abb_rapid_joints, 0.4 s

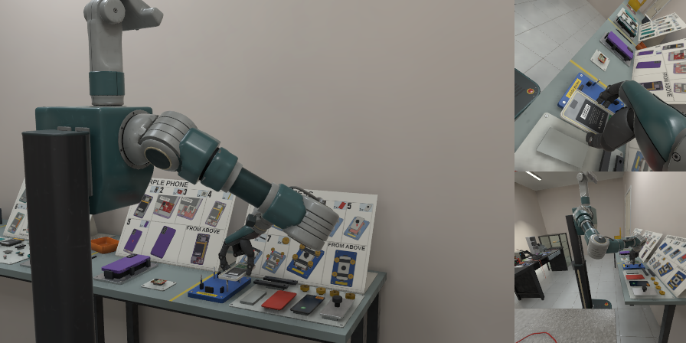R joints 38 51 -57 105 88 -65 -56, 424 -102 74, 0 0 -100, -7 100 0, 54, tips 15 12 124, 23 81 125, 6 81 125, -10 41 57, -22 41 52. Torso joints 852. Base. Camera -778 -863 561, 86 50 -14, 50 -87 0
MoveAbsJ [37.9,50.6,-57.1,104.7,88.0,-64.5,-56.3], vmax, fine, tool0;
g_MoveTo 54.2;
Set_thumb [15.2,11.9,124.2];
Set_index [23.4,81.0,125.3];
Set_middle [6.1,81.2,125.0];
Set_ring [-9.7,41.0,57.3];
Set_little [-21.5,40.9,52.2];
Set_torso [852.3];
Set_base [0.0,0.0,0.0];

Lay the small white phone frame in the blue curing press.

MoveAbsJ [40.5,40.4,-61.0,99.8,81.9,-63.9,-51.4], vmax, fine, tool0;
g_MoveTo 39.4;
Set_thumb [16.1,27.0,122.2];
Set_index [22.8,73.0,124.5];
Set_middle [6.0,74.1,123.3];
Set_ring [-10.6,41.7,56.8];
Set_little [-21.4,41.5,50.8];
Set_base [-0.1,-0.1,0.0];
